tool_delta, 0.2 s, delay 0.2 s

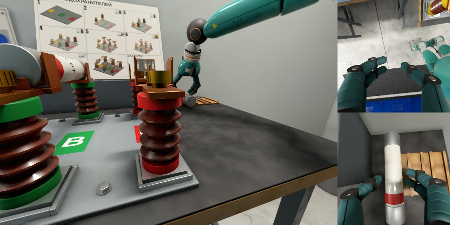R 65 85 585, -12 88 46, 96 -1 26, 49, tips 0 -34 145, 12 33 147, -12 32 146. L -440 -100 -123, 0 100 -1, 99 0 10, 29, tips 0 24 146, 12 -22 146, -12 -23 147. Base. Camera 140, 0 29 96, 100 0 0

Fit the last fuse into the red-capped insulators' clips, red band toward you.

R491500515500500500490t500505500i500494500m500494500 L500500500500500500499t500500500i500500500m500500500 B500500500
